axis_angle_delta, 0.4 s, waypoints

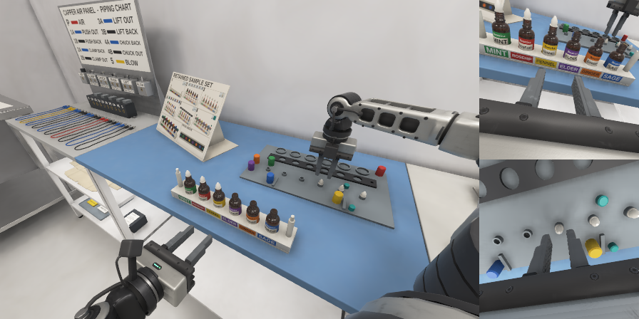R 359 -535 61, 0 0 -100, -89 -46 0, 24. L 384 -123 45, 43 -88 -17, -90 -44 0, 41. Base. Camera 113 -50 422, 69 -47 -55, -57 -82 0

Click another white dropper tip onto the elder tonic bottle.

right position: 0.0 0.0 -3.0
base: 0.0 0.0 0.0
